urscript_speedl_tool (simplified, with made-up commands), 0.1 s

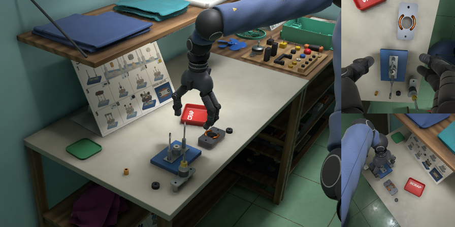R 105 764 1292, 0 100 0, 82 0 -57, 100, tips 0 -66 177, 15 56 178, -15 56 178. Base. Camera 904, 2 50 86, 100 -3 0

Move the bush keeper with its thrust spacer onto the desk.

speedl(in_tool([-0.177, -0.042, -0.027, 0.00, 0.00, 0.00]), a=5)
rq_move(119)
set_thumb([0.000, 0.031, 0.000])
set_index([0.000, -0.032, -0.029])
set_middle([0.000, -0.035, -0.039])
set_base([0.000, 0.000, 0.00])
